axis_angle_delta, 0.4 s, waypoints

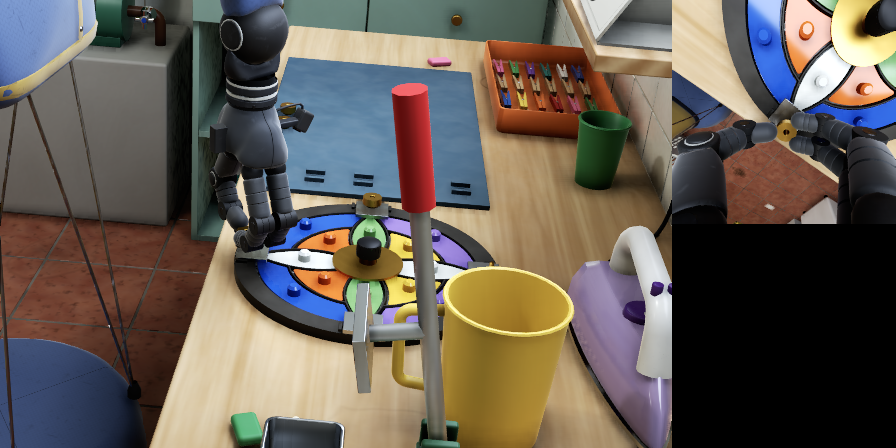R 578 -413 876, 0 0 -100, 68 -74 0, 14, tips 0 -20 158, 15 17 160, -15 17 160. Base. Camera 869 -1579 1522, -14 88 -46, 98 19 7

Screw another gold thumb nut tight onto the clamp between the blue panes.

position: 0.0 0.0 -0.5; rotation: -0.23 -0.97 -0.12 0.1; gripper: 0.0; thumb: 0.0 0.3 -0.2; index: 0.0 -0.3 -0.1; middle: 0.0 -0.4 -0.1
base: 0.0 0.0 0.0
